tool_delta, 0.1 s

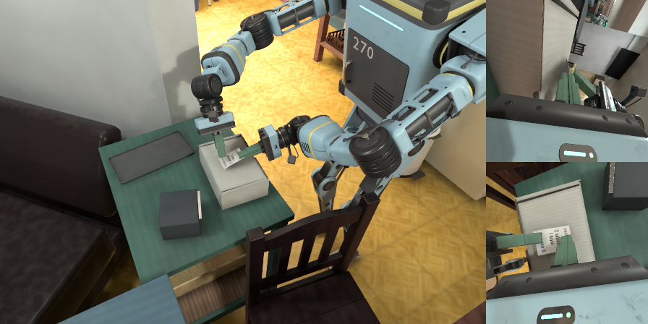R -68 741 744, 19 87 -46, -92 0 -38, 0. L -4 754 748, -92 25 -31, -23 -97 -8, 0. Base. Camera 856, 0 72 69, 100 0 0

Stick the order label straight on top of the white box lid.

R500497520500500500501 L500495500500500500501 B500500500
